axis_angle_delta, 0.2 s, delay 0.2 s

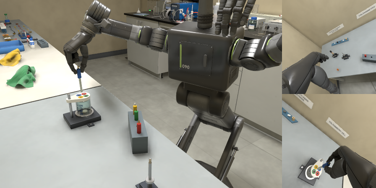R 496 -273 211, 0 0 -100, 95 -33 0, 2, tips 15 35 124, 16 58 125, 7 45 63, -10 43 56, -22 41 51. L 417 236 408, 0 0 -100, -100 0 0, 96, tips 15 12 123, 21 -106 124, 4 -106 125, -13 -107 122, -28 -104 102. Base. Camera 1008 434 504, -71 -57 -42, -62 78 -1

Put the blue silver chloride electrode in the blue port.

right position: 0.1 -1.6 -0.6; rotation: -0.95 -0.06 -0.32 0.2; gripper: 0.0; thumb: 0.2 1.3 -0.4; index: 0.2 -1.4 -0.5; middle: 0.0 0.0 0.0; ring: 0.0 0.0 0.0; little: 0.1 0.0 0.0
left position: 0.0 0.0 0.0; rotation: -0.34 0.94 0.09 0.1
base: 0.0 0.0 0.0
